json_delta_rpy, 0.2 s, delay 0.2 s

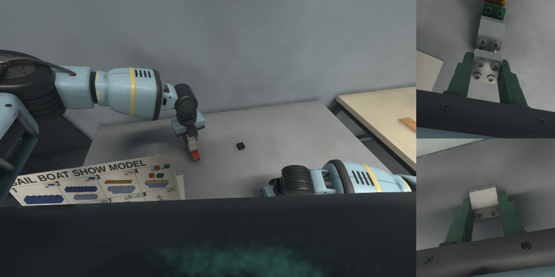R 262 -252 14, 0 0 -100, -14 99 0, 31. L 484 57 126, 0 0 -100, 39 -92 0, 31. Base. Head -2 54. Camera 142 -3 602, 59 -2 -81, -4 -100 0

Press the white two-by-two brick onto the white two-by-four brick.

{"right": {"grip": 0.00}, "left": {"position": {"x": -0.1, "y": 0.0, "z": -9.3}, "grip": 0.00}}
